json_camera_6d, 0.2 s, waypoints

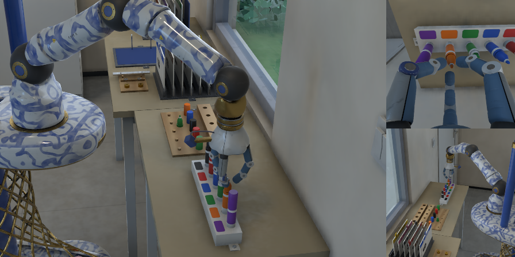R 82 117 1301, 0 85 53, 35 -50 80, 20, tips 0 -16 145, 17 9 145, -17 8 146. Base. Camera 867, 3 -87 -49
{"arm": {"position": [0.082, 0.117, 1.301], "rotation": [-0.937, -0.183, 0.297, 0.349, -0.496, 0.795], "gripper": 0.020, "thumb": [0.000, -0.016, 0.145], "index": [0.017, 0.009, 0.145], "middle": [-0.017, 0.008, 0.146]}, "base": [0.000, 0.000, 0.000]}

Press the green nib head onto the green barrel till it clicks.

{"arm": {"position": [0.077, 0.080, 1.304], "rotation": [-0.928, -0.204, 0.313, 0.373, -0.485, 0.791], "gripper": 0.034, "thumb": [0.000, -0.025, 0.146], "index": [0.022, 0.012, 0.147], "middle": [-0.022, 0.012, 0.146]}, "base": [0.000, 0.000, 0.000]}
